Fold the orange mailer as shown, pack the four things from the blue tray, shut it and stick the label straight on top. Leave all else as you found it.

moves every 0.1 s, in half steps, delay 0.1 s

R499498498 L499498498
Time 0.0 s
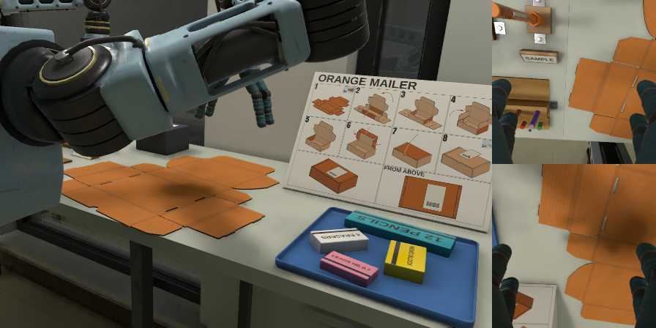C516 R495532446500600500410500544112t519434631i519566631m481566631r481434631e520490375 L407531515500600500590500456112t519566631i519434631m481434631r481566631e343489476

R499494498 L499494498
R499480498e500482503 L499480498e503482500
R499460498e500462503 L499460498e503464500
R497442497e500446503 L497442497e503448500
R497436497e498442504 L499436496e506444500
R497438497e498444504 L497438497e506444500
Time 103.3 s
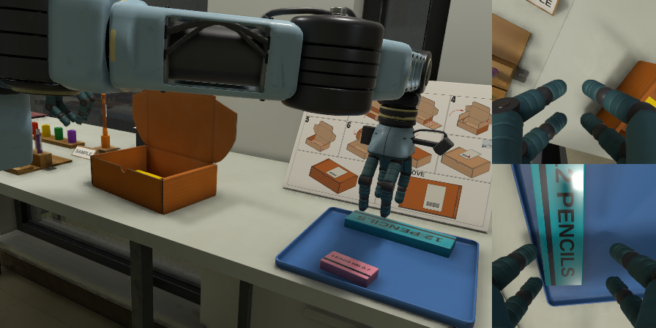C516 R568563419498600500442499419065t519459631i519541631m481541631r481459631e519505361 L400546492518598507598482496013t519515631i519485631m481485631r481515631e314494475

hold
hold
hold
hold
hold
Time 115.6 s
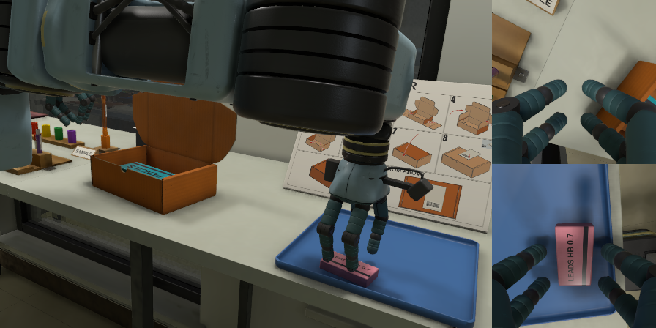C516 R541570385500600501435500424049t519467631i519533631m481533631r481467631e509502316 L400546492518598507598482496013t519515631i519485631m481485631r481515631e315494475

R504512505
R505512506
R505510506
R505506506
hold
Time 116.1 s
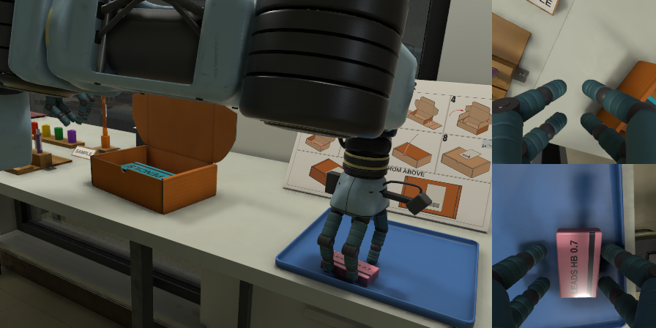C516 R542574387499600500435500424049t519467631i519533631m481533631r481467631e510502318 L400546492518598507598482496013t519515631i519485631m481485631r481515631e315494475

hold
hold
Rt500505500i500495500m500495500r500505500
hold
Rt500505500m500495500
Rt500506500i500495500m500495500r500505500
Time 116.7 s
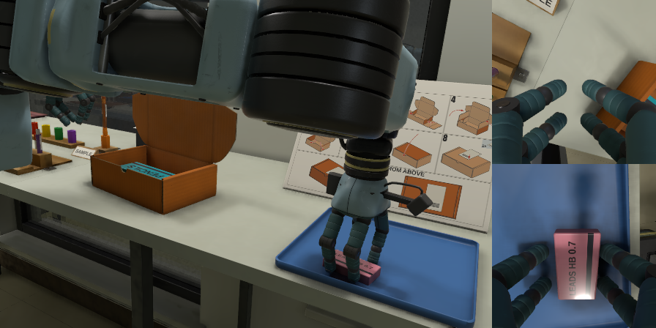C516 R542574387500600500435500424043t519471631i519530631m481530631r481470631e511503319 L400546492518598507598482496013t519515631i519485631m481485631r481515631e315494475

Rt500506500i500495500m500495500r500505500
Rt500503500m500495500
Rt500503499i500496499m500495499
Rt500507498i500489498m500489497r500510498
Rt500511496i500483495m500483494r500516495
Rt500512496i500483495m500483494r500517495
R497496500m500483495r500516495
R497484500
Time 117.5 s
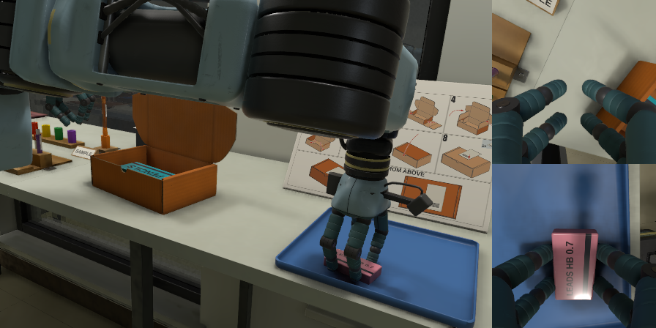C516 R542574387500600500435500424034t519476631i519526631m481525631r481475631e511503319 L400546492518598507598482496013t519515631i519485631m481485631r481515631e315494475

R496464501
R488430508t500510497
R475404519
R446410542500498500500
R417434567
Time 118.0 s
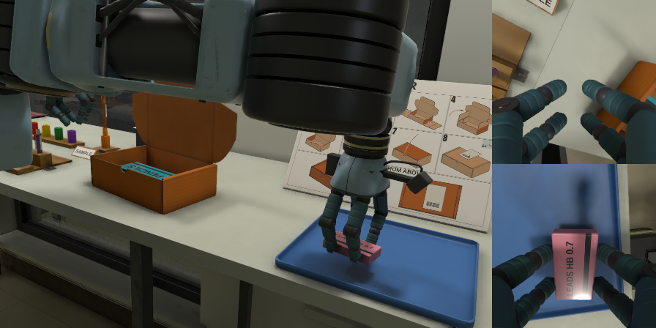C516 R540562389500600501435500424034t519476631i519526631m481525631r481475631e511501319 L400546492518598507598482496013t519515631i519485631m481485631r481515631e315494475

R398458584
R390470590498498501500
R389476591e533498580 Le499500498
R387478593500498500500
R387478593
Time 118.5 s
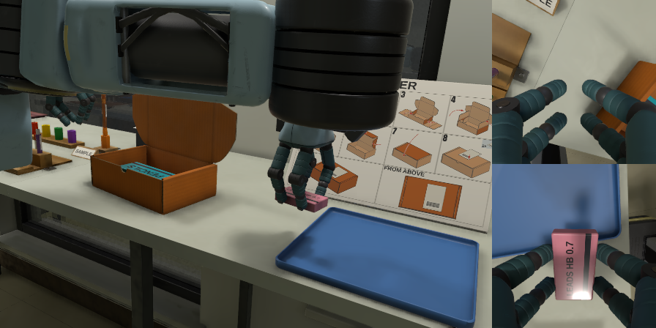C516 R521555405500600500436500423034t519476631i519526631m481525631r481475631e515502329 L400546492518598507598482496013t519515631i519485631m481485631r481515631e315494475

R386478591501496502500
R387480590
R387482590
R386486591501498502500e495488629
R386492591
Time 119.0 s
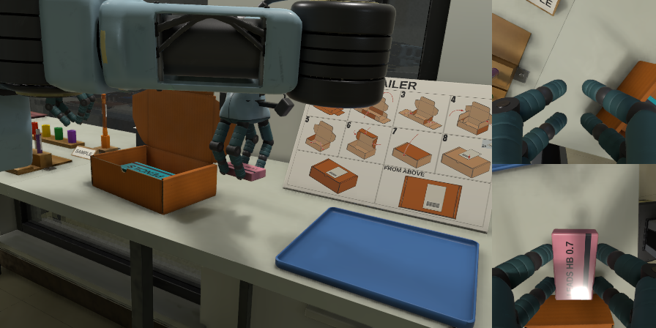C516 R498550425500600500437500422034t519476631i519526631m481525631r481475631e520501352 L400546492518598507598482496013t519515631i519485631m481485631r481515631e315494475

R386496591
R385498590501498502500
R385500590
R385500590
R386504591503498500500
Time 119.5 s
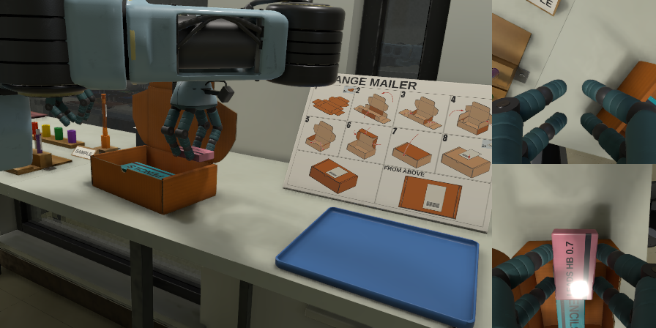C516 R474549445500600499438500422034t519476631i519526631m481525631r481475631e514499380 L400546493518598507598482496013t519515631i519485631m481485631r481515631e315494475

R390512587
R413546573503498500500
R442576555
R474576531
R492556512
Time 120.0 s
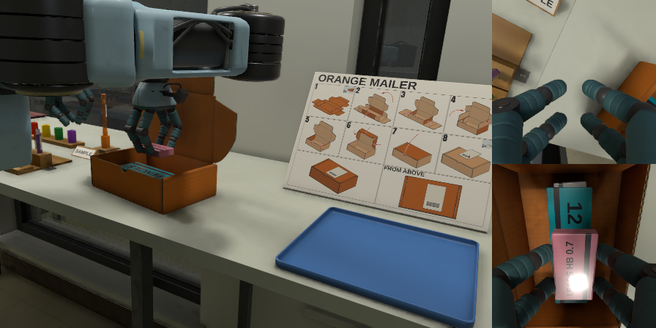C516 R453555462501600499439500421034t519476631i519526631m481525631r481475631e500502402 L400546493518598507598482496013t519515631i519485631m481485631r481515631e315494475

R501536502
R502526496
R500516497
R500508497
hold
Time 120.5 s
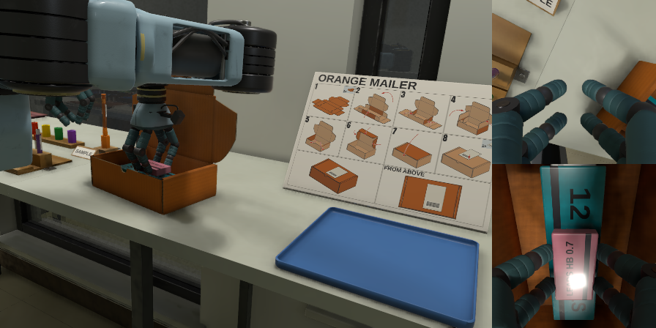C516 R452564464500600500439500421034t519476631i519526631m481525631r481475631e498506403 L400546493518598507598482496013t519515631i519485631m481485631r481515631e314494475

hold
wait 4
R503498497
hold
hold
hold
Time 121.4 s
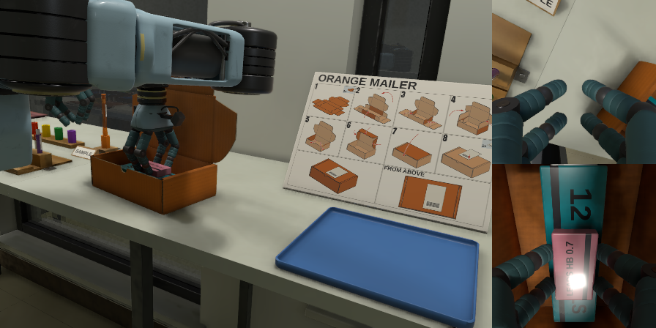C516 R452565464500600500439500421034t519476631i519526631m481525631r481475631e498506403 L400546493518598507598482496013t519515631i519485631m481485631r481515631e315494475

R500498497t500507499i500487497m500488497r500512497 Lt500495500i500504500m500504500r500496500
R500488494500498500500t500502499i500496499m500496499r500504499 Lt500491496i500512495m500512495r500488495
R504448489503496500500t500499500i500501500m500501500r500499500 Lt500496500i500504500m500504500r500496500
R513406478507488499500t500497500i500503500m500503500r500497500 Lt500491496i500514494m500514494r500486494
R544396456520470496500t500495500i500505500m500505500r500495500 Lt500503502i500496502m500497502r500503502
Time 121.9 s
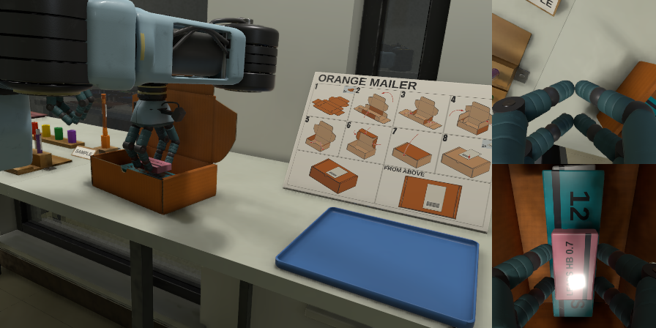C516 R452560463500600501440501420037t519474631i519528631m481527631r481473631e499505402 L400546493518598507598482496000t519509630i519492629m481492629r481508629e314494475

R577416430532450494500t500494500i500506500m500506500r500494500 L503492495502496499500t500493497i500510495m500511495r500489495
R605444411543434492500i500504500m500504500r500496500 L522460492508480485500t500503502i500495503m500496502r500504502
R619462402547426491500i500502500 L544422486515462471500i500496502
R623470401550422488500e570506272 L558394484520448459500
R621474411551420485500 L562384483522444455500
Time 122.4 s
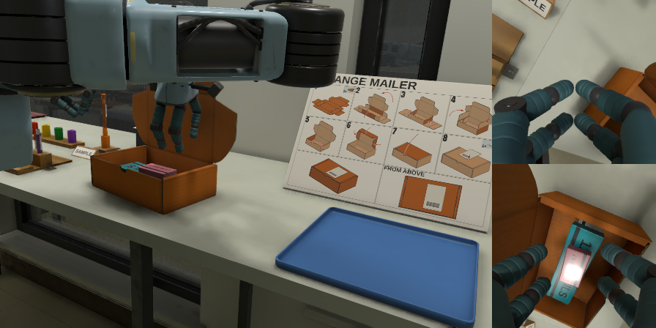C516 R473545447498595531482531407049t519468631i519533631m481532631r481468631e518500368 L406536492529594518594469511003t519510631i519491631m481490631r481509631e314493475

R613476438551420477500 L566386485520442453500
R605482472550422470500 L572390485519444455500e543452516
R599488507551424461500 L584402490514450461500e568440523
R594490529551424455500 L598414494510456465500e589432526
R592492539553424454500 L611426499506462471500
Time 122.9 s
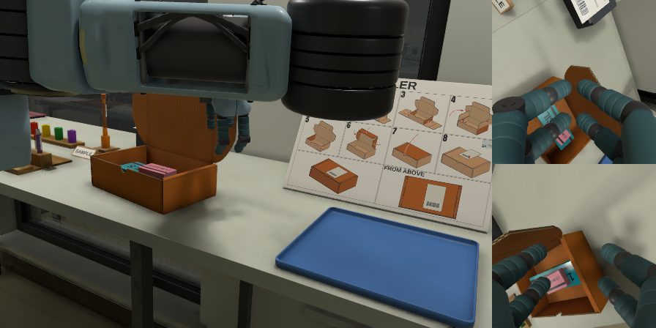C516 R495540442490578561542559431049t519468631i519533631m481532631r481468631e517502334 L422514490543579543570440539004t519510631i519490631m481490631r481510631e324482478

R589492542553426454500 L618434498505466475500
R589492542554426456500 L621440499502470477500
R585490540553432457500 L621444499502472477500
R560492530539452469500 L622454497501474480500
L625466495503478482500
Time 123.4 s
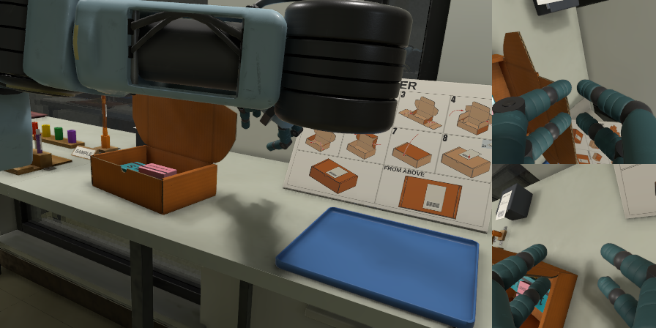C516 R512538451476559577581556482049t519468631i519533631m481532631r481468631e516504332 L446502490544572554551431551004t519510631i519490631m481490631r481510631e345472480

R507496505509492492500 L626494486502484487500e629480478
L618516480
L581522483
L539514490500500497500
hold
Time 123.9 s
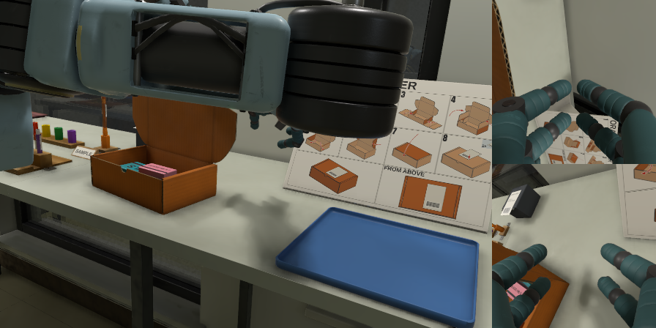C516 R515538452474556579584553491049t519468631i519533631m481532631r481468631e517505333 L470501487543569558542427555004t519510631i519490631m481490631r481510631e371468476

hold
hold
L497500500
hold
R497500500
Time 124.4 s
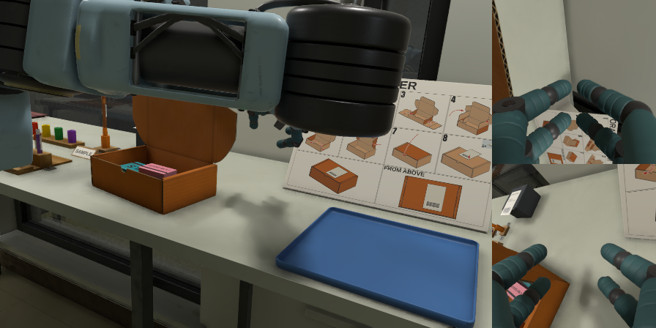C516 R514538452474556579585553491049t519468631i519533631m481532631r481468631e517505333 L470502487544568558541427555004t519510631i519490631m481490631r481510631e372469476

R496500501
hold
hold
hold
Rt500506500i500494500m500494500r500506500 L493512492
Rt500512500i500488500m500488500r500512500 L488524486
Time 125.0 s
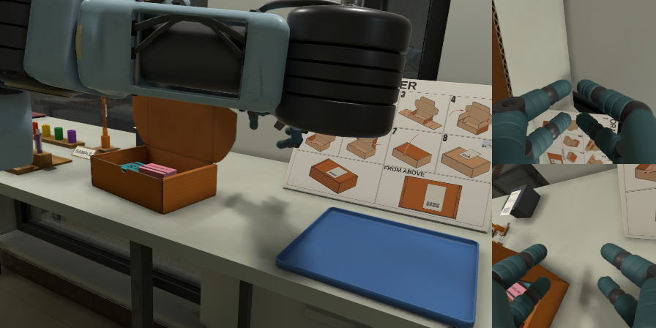C516 R514538452474556579585553491049t519468631i519533631m481532631r481468631e517505333 L470502487544568558541427555004t519510631i519490631m481490631r481510631e372469476

Rt500512500i500488500m500488500 L482530479502500499500
Rt500512500i500488500m500488500r500512500 L476526473503500497500
Rt500511500i500488500m500488500r500512500 L472520468508500493500
Rt500503499i500495499m500495499r500504499 L470518465512500490500
Rt500513494i500479491m500479491r500521491 L469520461516500488500
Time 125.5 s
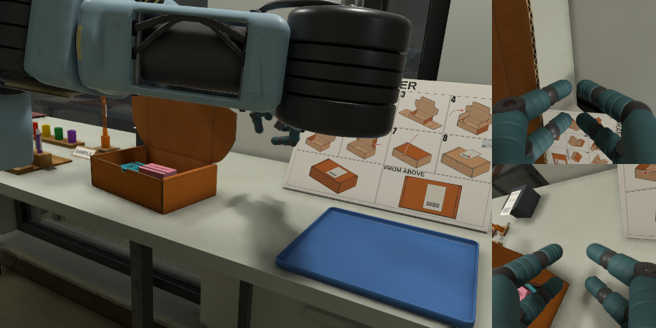C516 R514538452474556579585553491018t519484631i519518631m481517631r481483631e517505333 L467506483545566560540425553003t519510631i519491630m481491630r481510631e370469477

Rt500502500i500496499m500496499r500504499 L467524459518500487500i500496502
Rt500513495i500480491m500480491r500520491 L467532459521500484500i500493503m500493503
Rt500497503i500504504m500504504r500496504 L469542464522500483500i500490504m500490504e505498496
Rt500505498i500492497m500491496r500509496 L474554470522500483500i500487505m500487505
R500502503t500501500i500499500m500497499r500503499 L480566477524500485500i500483506m500483506
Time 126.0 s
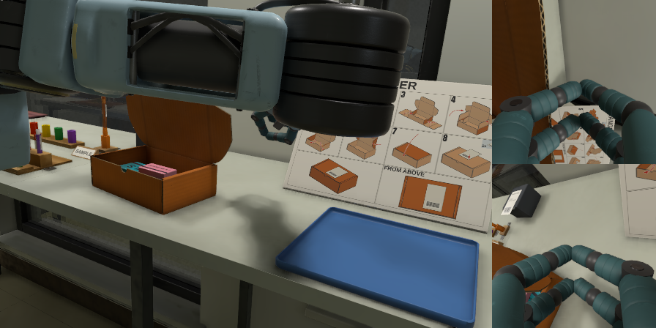C516 R514538452474556579585553491000t519492629i519505628m481506628r481494628e517505333 L460508474552552568531415542000t519512632i519500627m481500627r481512632e368468477

Rt500501500i500499500m500498499r500502499 L487566488524498482500i500482506m500483506
Rt500499501i500501501m500500501r500500501 L488558489525500481500i500486504m500486504
Rt500496502i500505503m500504502r500495502 L489550491527500479500
Rt500502499i500498499m500497499r500503499 L492544494528500478500e555512484
Rt500499501i500504501m500503501r500498501 L497540500527500479500i500497501m500497501e557510480
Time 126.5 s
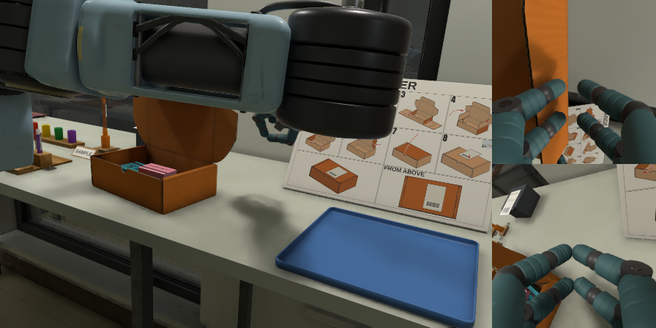C516 R514539452474556579584553490000t519490630i519507629m481507630r481492630e517505333 L457520470557533575520406526011t519511632i519483633m481483633r481511631e375471477

Ri500503501r500498501 L502536506524500482500i500499500m500499500
L505532509518500487500i500500501m500501500
L505520509509500495500i500500501
L500474503489498509500i500500501m500500501
L494426500471500525500m500499501
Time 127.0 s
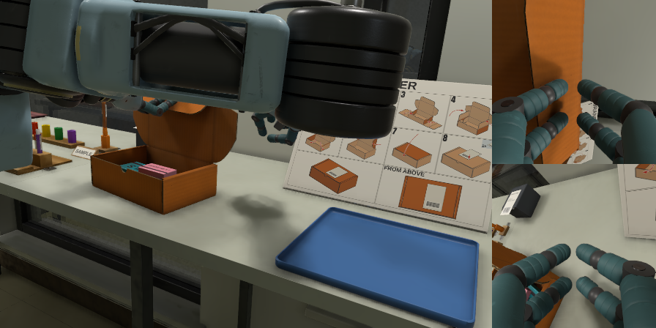C516 R514538452474556579585553490004t519489631i519510631m481510631r481490631e517505333 L458527471560514579508401511007t519511631i519487632m481487632r481511631e384474474

L482392510461506537500i500499500m500499500
L470390526460516545500i500502499
L443416547470534550500m500501499
L420448564482550553500i500503499m500502499e309510512
L404474575492560552500e310538504
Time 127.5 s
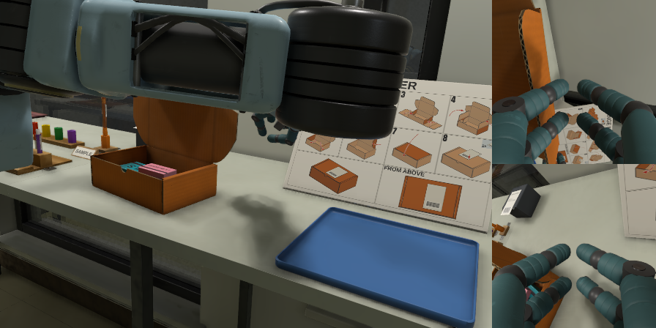C516 R514538452474556579584553491004t519489631i519510631m481510631r481490631e517505333 L454510475556547568535412531006t519511631i519488632m481487632r481511631e360466477

L399488579499566548500i500501499m500502499e329556492
L407502579509572537500
L418518576515578527500m500501500
L428532576520580514500
R497500500 L435542575525582507500
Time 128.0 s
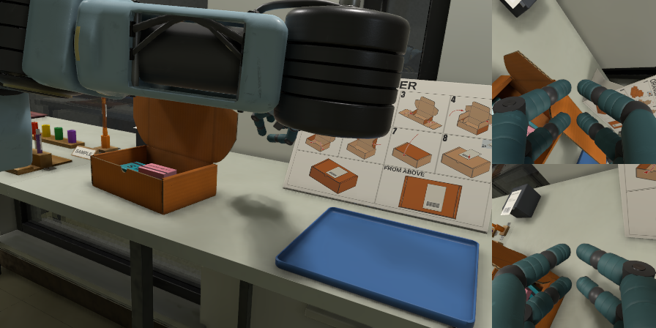C516 R514538452474556579585553491004t519489631i519510631m481510631r481490631e517505333 L435509490564567539571430504005t519511631i519490631m481489631r481511631e324478476

R493498504 L445552574530582501500
R487498506 L458562574533580498500
R482498507 L479578571536572493500
R481500509 L499594569539564490500
R481500509 L514606565542558487500
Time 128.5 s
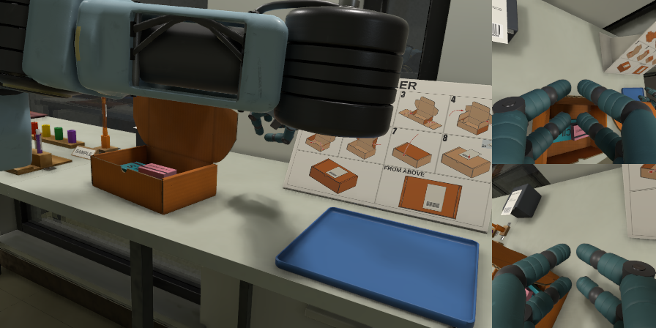C516 R512538453474556579585553490004t519489631i519510631m481510631r481490631e517505334 L425522507578562507556436446005t519511631i519490631m481489631r481511631e312495474

R484498509 L518604561540552489500e544528533
R488498505 L514574541529536491500e539520527
L507538518516520494500
R496500498500498500500 L501510502
R497498497
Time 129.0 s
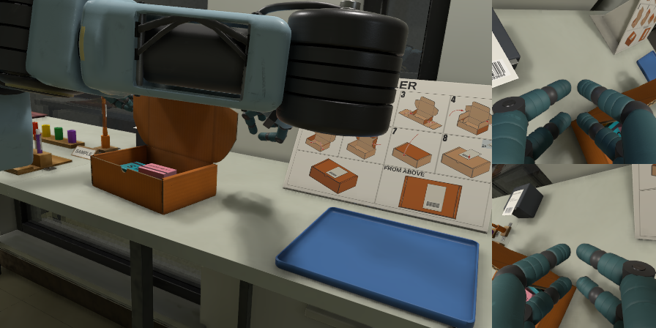C516 R510538455474556579585553490004t519489631i519510631m481510631r481490631e517505335 L428538517583556496533447422005t519511631i519490631m481489631r481511631e318498478

hold
R497498500 L502498496
R488500508 L514498488
R476498513 L524498479
R469498511 L526498472
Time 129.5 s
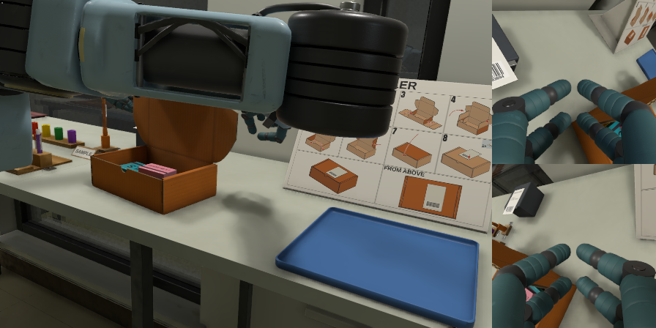C516 R509538456474556579585553491004t519489631i519510631m481510631r481490631e518505336 L429538516583556496532447421005t519511631i519490631m481489631r481511631e319498478

R467498505500502500500 L518498469
R467498499 L508498467
R467498492 L501498467
R467498486 L495498464
R462500480 L493500458
